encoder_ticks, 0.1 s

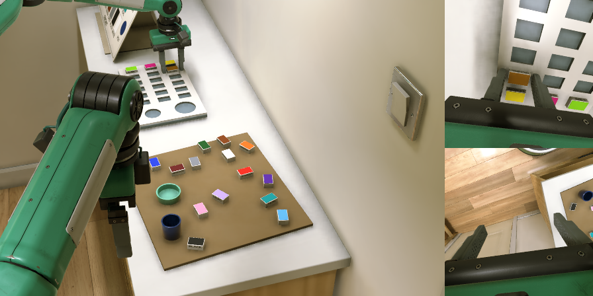R joints 116 56 -86 121 -64 104 -112, 438 -244 328, 0 0 -100, 0 100 0, 110. L joints 96 75 -113 71 97 -74 96, 550 682 30, 0 0 -100, -98 -18 0, 42. Torso joints 534. Camera 505 -909 974, 9 78 -62, 99 -13 -1
3367,2684,1069,3419,1319,3230,777,110,3137,2900,767,2858,3155,1205,3136,42,534

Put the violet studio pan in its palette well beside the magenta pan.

3367,2685,1069,3420,1319,3230,777,110,3152,2905,777,2867,3148,1180,3135,42,534
